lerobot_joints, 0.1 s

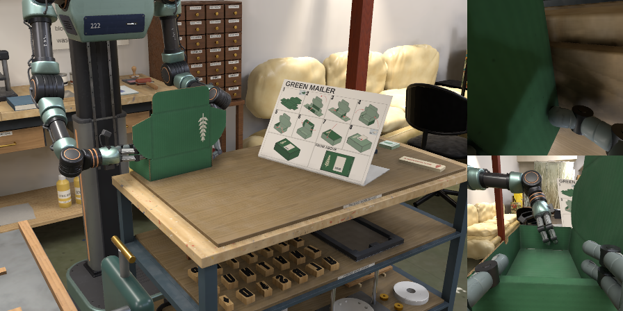R joints 13 7 49 94 -94 -33, 432 -69 100, -1 100 -1, 100 1 9, 80, tips 0 -49 146, 12 48 147, -12 48 147. L joints -6 6 93 40 -67 -105, 458 149 30, 34 -52 -78, 22 85 -47, 9, tips 0 12 126, 12 -15 129, -12 -13 132. Torso joints 911. Base. Camera 1887 -742 636, -77 55 -33, 58 81 0
{"right_j1.pos": 12.9, "right_j2.pos": 6.8, "right_j3.pos": 48.8, "right_j4.pos": 94.4, "right_j5.pos": -94.4, "right_j6.pos": -33.4, "right_grip.pos": 64, "right_thumb_x.pos": 0.0, "right_thumb_y.pos": -49.3, "right_thumb_z.pos": 145.5, "right_index_x.pos": 11.5, "right_index_y.pos": 48.4, "right_index_z.pos": 146.5, "right_middle_x.pos": -11.5, "right_middle_y.pos": 47.7, "right_middle_z.pos": 146.6, "left_j1.pos": -6.1, "left_j2.pos": 5.6, "left_j3.pos": 93.1, "left_j4.pos": 39.8, "left_j5.pos": -67.4, "left_j6.pos": -104.9, "left_grip.pos": 7, "left_thumb_x.pos": 0.0, "left_thumb_y.pos": 11.6, "left_thumb_z.pos": 125.6, "left_index_x.pos": 11.5, "left_index_y.pos": -15.3, "left_index_z.pos": 129.2, "left_middle_x.pos": -11.5, "left_middle_y.pos": -12.8, "left_middle_z.pos": 132.2, "t1.pos": 910.7, "forward.pos": 0.0, "left.pos": 0.0, "turn_left.pos": 0.0}

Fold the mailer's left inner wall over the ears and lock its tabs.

{"right_j1.pos": 13.6, "right_j2.pos": 6.8, "right_j3.pos": 45.9, "right_j4.pos": 94.0, "right_j5.pos": -94.3, "right_j6.pos": -34.2, "right_grip.pos": 65, "right_thumb_x.pos": 0.0, "right_thumb_y.pos": -50.3, "right_thumb_z.pos": 145.2, "right_index_x.pos": 11.5, "right_index_y.pos": 48.5, "right_index_z.pos": 146.3, "right_middle_x.pos": -11.5, "right_middle_y.pos": 49.1, "right_middle_z.pos": 146.5, "left_j1.pos": -6.1, "left_j2.pos": 5.9, "left_j3.pos": 91.5, "left_j4.pos": 41.7, "left_j5.pos": -65.6, "left_j6.pos": -106.9, "left_grip.pos": 0, "left_thumb_x.pos": 0.0, "left_thumb_y.pos": 0.3, "left_thumb_z.pos": 120.3, "left_index_x.pos": 11.5, "left_index_y.pos": -3.1, "left_index_z.pos": 122.1, "left_middle_x.pos": -11.5, "left_middle_y.pos": 3.7, "left_middle_z.pos": 118.8, "t1.pos": 909.7, "forward.pos": 0.1, "left.pos": -0.1, "turn_left.pos": 0.0}
